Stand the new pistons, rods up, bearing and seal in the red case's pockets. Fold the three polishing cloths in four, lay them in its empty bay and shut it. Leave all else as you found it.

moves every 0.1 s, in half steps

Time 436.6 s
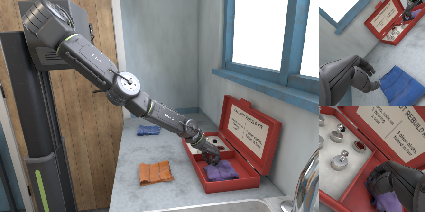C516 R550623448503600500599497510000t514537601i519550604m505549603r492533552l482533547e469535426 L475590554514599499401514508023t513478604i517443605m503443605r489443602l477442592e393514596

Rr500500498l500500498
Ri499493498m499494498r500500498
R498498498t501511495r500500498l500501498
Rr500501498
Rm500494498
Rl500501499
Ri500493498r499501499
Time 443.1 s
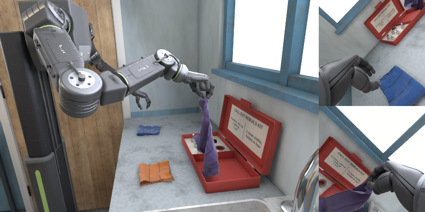C516 R541546436538593504592462511000t514537602i519548604m505548604r491536547l482535543e454525374 L476590554514599499401514508023t513478604i517443605m503443605r489443602l477442592e393514596

R484446499501496490500
R484444501501496490500
R484444499501496490500
R484446501501496490500
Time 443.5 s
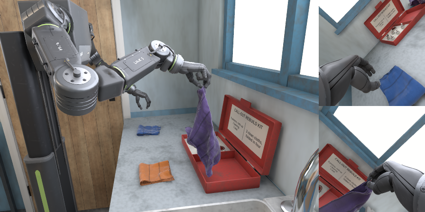C516 R539536436543590506589457513000t514537602i519548604m505548604r491536547l482535543e453523372 L476590554514599499401514508023t513478604i517443605m503443605r489443602l477442592e393514596

R482446501501496490500
R480450503501494490500
R480454503502494492500
R478458505502494494500
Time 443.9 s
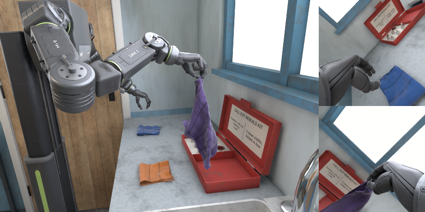C516 R536528437547588508586452516000t514538602i519548604m505548604r491536547l482535543e452520370 L476590554514599499401514508023t513478604i517443605m503443605r489443602l477442592e393514596

R478458505502494494500
R476460509502492494500
R476462509502492494500
R476466507502494494500
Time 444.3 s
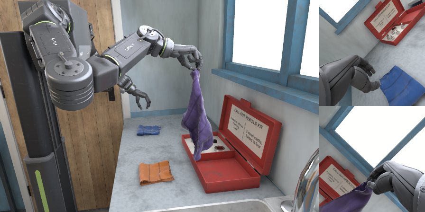C516 R532521438550586511584449519000t514538602i519548604m505548604r491536547l482535543e452518368 L476590554514599499401514508023t513478604i517443605m503443605r489443602l477442592e393514596

R480472505502496494500
R486482503
hold
hold
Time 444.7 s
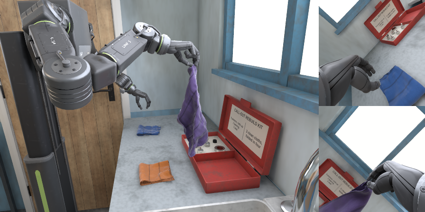C516 R531518439552585512583447519000t514538602i519548604m505548604r491536547l482535543e452517367 L476590554514599499401514508023t513478604i517443605m503443605r489443602l477442592e393514596

hold
hold
hold
hold
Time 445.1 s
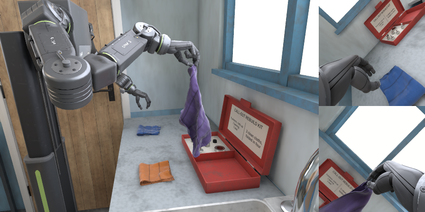C516 R531518439552585512583447519000t514538602i519548604m505548604r491536547l482535543e452517367 L476590554514599499401514508023t513478604i517443605m503443605r489443602l477442592e393514596

hold
hold
hold
hold
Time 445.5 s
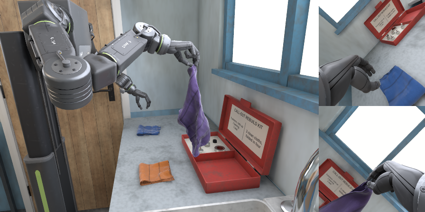C516 R531518439552585512583447519000t514538602i519548604m505548604r491536547l482535543e452517367 L476590554514599499401514508023t513478604i517443605m503443605r489443602l477442592e393514596

hold
hold
R498500500
hold
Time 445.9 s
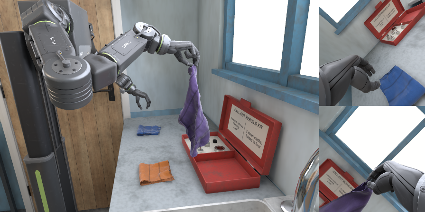C516 R531518439552585512583447519000t514538602i519548604m505548604r491536547l482535543e452517367 L476590554514599499401514508023t513478604i517443605m503443605r489443602l477442592e393514596

hold
hold
hold
hold
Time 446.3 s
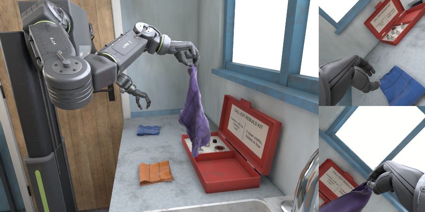C516 R531518439552585512583447519000t514538602i519548604m505548604r491536547l482535543e452518367 L476590554514599499401514508023t513478604i517443605m503443605r489443602l477442592e393514596

hold
hold
hold
hold
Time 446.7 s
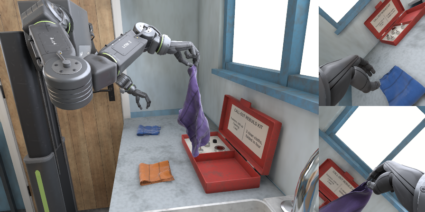C516 R531518439552585512583447519000t514538602i519548604m505548604r491536547l482535543e452518367 L476590554514599499401514508023t513478604i517443605m503443605r489443602l477442592e393514596

hold
hold
hold
hold
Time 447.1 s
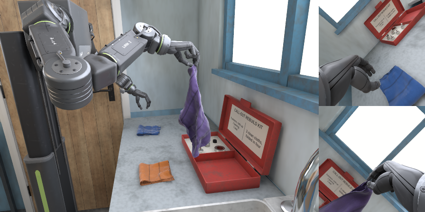C516 R531518439552585512583447519000t514538602i519548604m505548604r491536547l482535543e452518367 L476590554514599499401514508023t513478604i517443605m503443605r489443602l477442592e393514596

hold
hold
hold
hold
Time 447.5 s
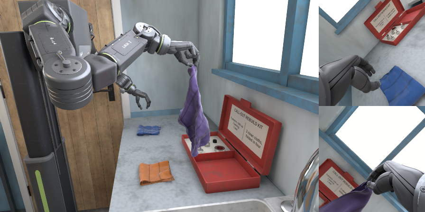C516 R531518439552585512583447519000t514538602i519548604m505548604r491536547l482535543e452518367 L476590554514599499401514508023t513478604i517443605m503443605r489443602l477442592e393514596

hold
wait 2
R492500504500498500500 L502496492500502498500t500506500i500494500m500494500r500493500l500493500
R487502511500498502500 L505492484500506494500t500512500i500488500m500488500r500488500l500489500
R481504515e504502504 L507488478500508492500t500516500i500484500m500485500r501488500l500486500e504506498
